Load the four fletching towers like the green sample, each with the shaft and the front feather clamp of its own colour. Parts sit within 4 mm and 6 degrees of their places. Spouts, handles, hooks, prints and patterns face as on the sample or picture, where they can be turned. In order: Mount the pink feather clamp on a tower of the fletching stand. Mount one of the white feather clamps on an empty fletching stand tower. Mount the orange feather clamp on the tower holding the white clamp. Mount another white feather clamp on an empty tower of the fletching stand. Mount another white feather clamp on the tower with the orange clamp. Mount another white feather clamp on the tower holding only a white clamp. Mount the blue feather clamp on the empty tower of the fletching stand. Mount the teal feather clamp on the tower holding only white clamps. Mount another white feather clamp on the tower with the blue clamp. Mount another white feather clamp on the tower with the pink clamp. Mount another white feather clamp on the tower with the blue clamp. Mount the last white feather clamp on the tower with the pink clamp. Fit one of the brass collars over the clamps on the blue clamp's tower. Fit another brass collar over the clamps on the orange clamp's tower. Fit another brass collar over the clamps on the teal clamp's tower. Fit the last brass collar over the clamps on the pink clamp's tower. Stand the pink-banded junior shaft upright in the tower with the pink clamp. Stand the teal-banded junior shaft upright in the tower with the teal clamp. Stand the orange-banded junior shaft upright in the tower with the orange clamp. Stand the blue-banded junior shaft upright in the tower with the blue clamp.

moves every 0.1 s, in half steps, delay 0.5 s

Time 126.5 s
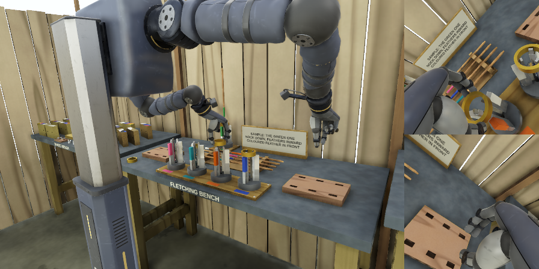C514 R598562458500600500563500578028t515526624i523568625m507569626r490540566l478539559e553477373 L516567501499600500419499442049t515486624i524422625m506422626r490458556l478458551e438534542

L500512500
L500510500
L500508500t500487499m500506499
hold
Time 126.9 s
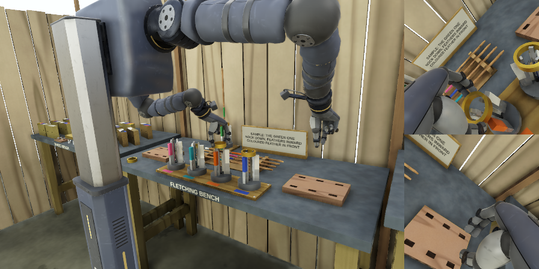C514 R598562458500600500563500578028t515526624i523568625m507569626r490540566l478539559e553477373 L516570501501600499419501442049t515486624i524422625m506422625r490457556l478458551e437535542

hold
hold
L500500500t499490499i499504500m500505499
L500502500t500496500i500502500m500502500
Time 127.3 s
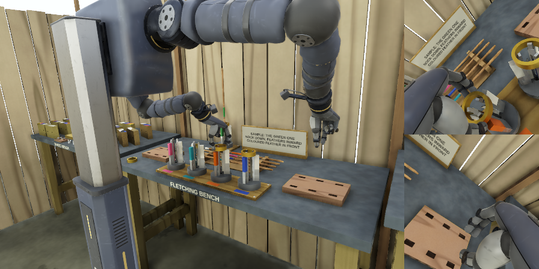C514 R598562458500600500563500578028t515526624i523568625m507569626r490540566l478539559e553477373 L516572501501600499419501442049t516486624i524422625m506422625r490457556l478458551e436535542

Lt500501500i500499500m500499500
L498498499t501502500i500498500m500498500
L497486500t500503500i500497500m500497500
L500474503t500501500i500499500m500499500
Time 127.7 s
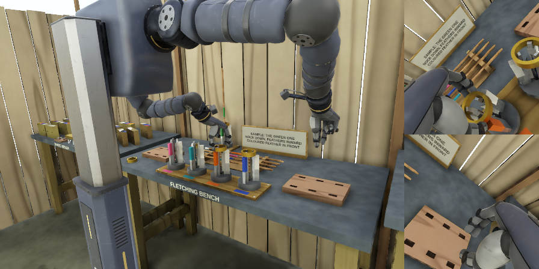C514 R598562458500600500563500578028t515526624i523568625m507569626r490540566l478539559e553477373 L516573501501600499419501442049t516486625i524422625m506422625r490457556l478458551e436535542

L508462516500498500500t500504500i500496500m500495500r500501501l500500501
L517456534500496500500t500506500i500493500m500493500r500502503l500502504e518482520
L520468564500492500500r500501503l500501503e505478534
L518490592500488500500t499504500r500502506l501502505e488478541
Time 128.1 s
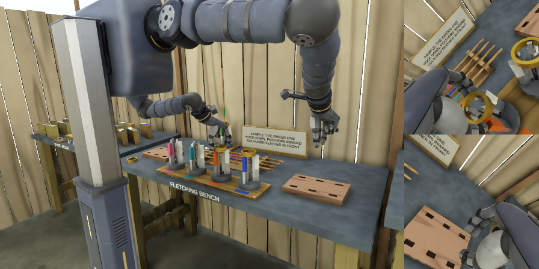C514 R598562458500600500563500578028t515526624i523568625m507569626r490540566l478539559e553477373 L516573501501600499419501442053t516488625i524420626m506420626r490457556l478458551e436535542

L500512609500486500500t499501500r500501505l501500503e462482546
L482524618500486500500r500500504l500500503e442484549
L469530621500486500500r500500502l500500502e430486548
L462532621500486500500r500500502e428484545
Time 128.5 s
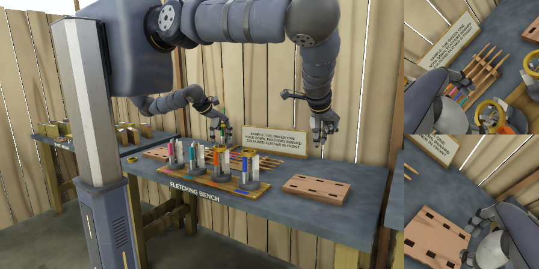C514 R598562458500600500563500578028t515526624i523568625m507569626r490540566l478539559e553477373 L518565506502600499420501440063t516492625i524414626m506414626r490458558l478460553e438533544

L461534620500488500500r500500502e430482538
L461534620500488500500r500500502l501500501e435480532
L462534621502486501500e443478528
L461534620503486500500e451478524
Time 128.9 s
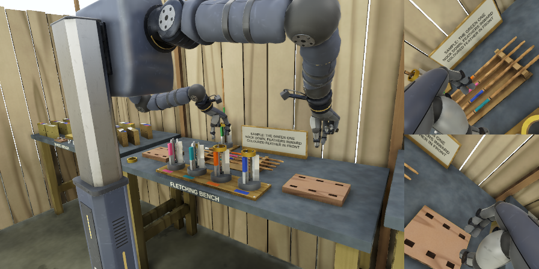C514 R598562458500600500563500578028t515526624i523568625m507569626r490540566l478539559e553477373 L518568529501600499426500432067t515495625i524412626m506412626r490459563l478460557e431529553

L462534621501486498500e455478522
L461534620500486500500e463480517
L462532621500486500500e472482515
L463532619500486500500e481484513
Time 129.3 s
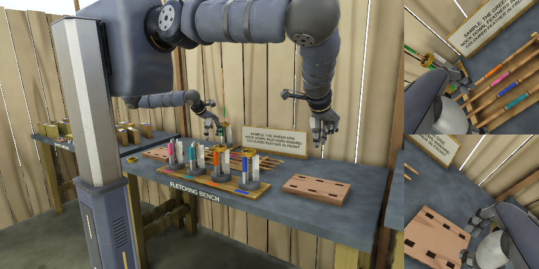C514 R598562458500600500563500578028t515526624i523568625m507569626r490540566l478539559e553477373 L510575555501600499433500426067t515494625i524412626m506412626r490459566l479461559e417525562

L463534619500486500500e489486512
L461534620502486501500e497486510
L461532620503486500500e506488509
L462532618503486500500
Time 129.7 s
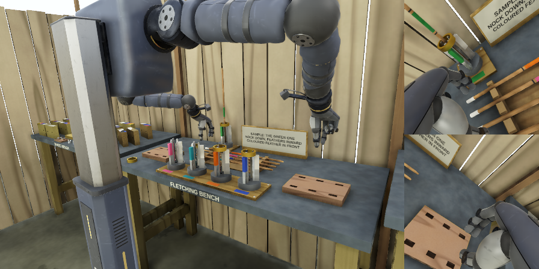C514 R598562458500600500563500578028t515526624i523568625m507569626r490540566l478539559e553477373 L502582581501600500441500419067t515494625i524412626m506412626r490459566l479460559e407521567

L464530612500488500500
L470528599500488500500
L477520572
L486512544503494500500
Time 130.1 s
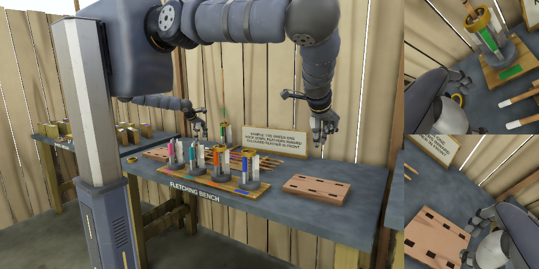C514 R598562458500600500563500578028t515526624i523568625m507569626r490540566l478539559e553477373 L494589607500600500450500414067t515494625i524412626m506412626r490459566l479460559e405517569

L493504520
L499500504
L500500500500500500500
hold
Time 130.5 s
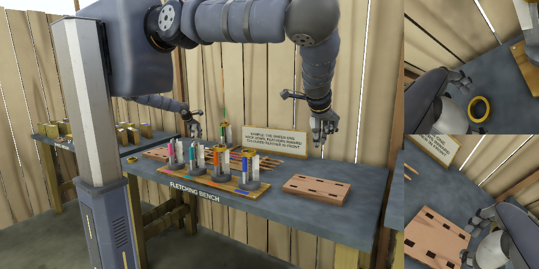C514 R598562458500600500563500578028t515526624i523568625m507569626r490540566l478539559e553477373 L486596629500600500458500409067t515494625i524412626m506412626r490459566l479460559e410516570

hold
L503512500
L501528498
L501544498
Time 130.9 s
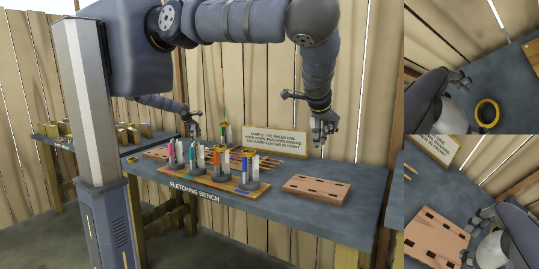C514 R598562458500600500563500578028t515526624i523568625m507569626r490540566l478539559e553477373 L485597633501600500459501409067t515494625i524412626m506412626r490459566l479460559e413516570

L501552498t500497500i500503500m500504500
L501542498t500496500i500504500m500505500
L500526500m500505500
Lt500497500i500504500m500505500
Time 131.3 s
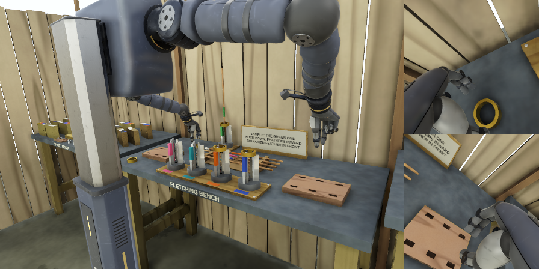C514 R598562458500600500563500578028t515526624i523568625m507569626r490540566l478539559e553477373 L486598633501600500459500409067t515494625i524412626m506412626r490459566l479460559e413516570

L498502499t500497500i500504500m500505500
Lt500497500i500504500m500506500
L500500500499502502500t500497500i500505500m500506500
Lt500496500i500505500m500506500
